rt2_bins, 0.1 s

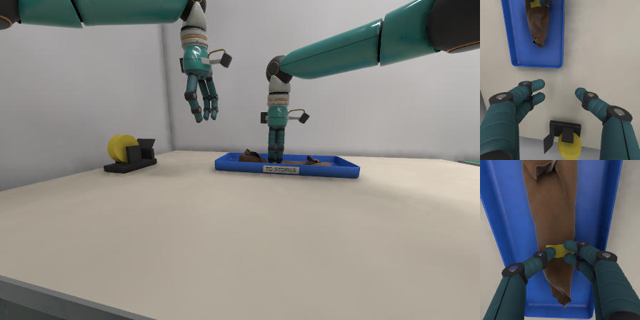R 650 -115 32, 5 0 -100, -98 22 -5, 12, tips 0 -15 146, 12 14 146, -12 13 146. L 617 83 155, 13 -7 -99, -96 26 -14, 46, tips 0 32 146, 12 -31 147, -12 -31 147. Base. Head -1 12. Camera 183 -2 122, 98 -2 -20, -2 -100 0

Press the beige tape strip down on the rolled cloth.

0 128 128 128 128 128 128 228 128 128 128 128 128 128 128 129 129 128 128 128 128 128 128 160 128 128 128 128 128 128 128 128 128 128 128 128 128 128
